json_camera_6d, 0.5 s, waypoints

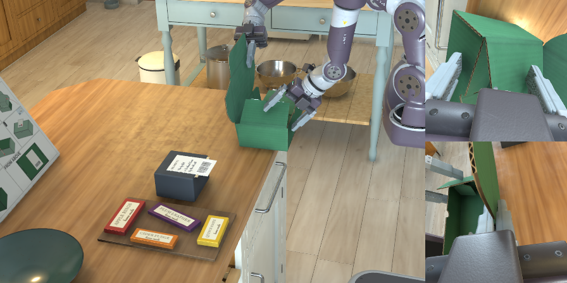R 104 -244 1949, -17 88 -44, -95 -3 31, 7. L 200 -74 1841, -58 59 56, -80 -53 -27, 94. Base. Camera 983, -5 -86 -51
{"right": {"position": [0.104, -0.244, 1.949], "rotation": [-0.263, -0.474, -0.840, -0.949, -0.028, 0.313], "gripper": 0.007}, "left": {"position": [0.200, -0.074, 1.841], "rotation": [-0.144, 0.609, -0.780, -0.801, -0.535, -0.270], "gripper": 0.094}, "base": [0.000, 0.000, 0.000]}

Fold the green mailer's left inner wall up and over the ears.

{"right": {"position": [0.118, -0.240, 1.946], "rotation": [-0.212, -0.473, -0.855, -0.956, -0.083, 0.283], "gripper": 0.000}, "left": {"position": [0.201, -0.068, 1.860], "rotation": [-0.192, 0.569, -0.800, -0.839, -0.517, -0.167], "gripper": 0.094}, "base": [0.000, 0.000, 0.000]}
